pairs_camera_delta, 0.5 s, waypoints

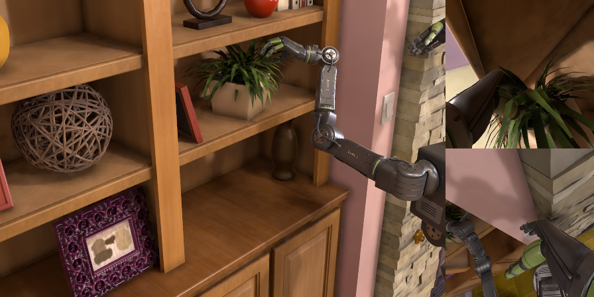R 678 -357 1898, -75 66 -2, -8 -5 100, 96, tips 15 -12 123, 21 106 124, 4 106 125, -13 107 122, -28 104 102. L 148 -326 1939, -88 43 18, 47 79 39, 19, tips 21 -25 124, 20 -51 123, 3 -68 129, -12 -67 121, -28 -56 110. Camera 1106, -2 -91 -42

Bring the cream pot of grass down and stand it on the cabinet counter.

R: position x=+0 y=+0 z=+1 | L: position x=+1 y=-10 z=-1 rotation rx=+0.9 ry=-2.7 rz=+4.8 grip=-15 thumb thumb_x=-2 thumb_y=-24 thumb_z=-9 index index_x=+0 index_y=+10 index_z=-3 middle middle_x=+2 middle_y=+24 middle_z=-8 ring ring_x=+1 ring_y=+2 ring_z=-1 little little_x=+1 little_y=+6 little_z=+0
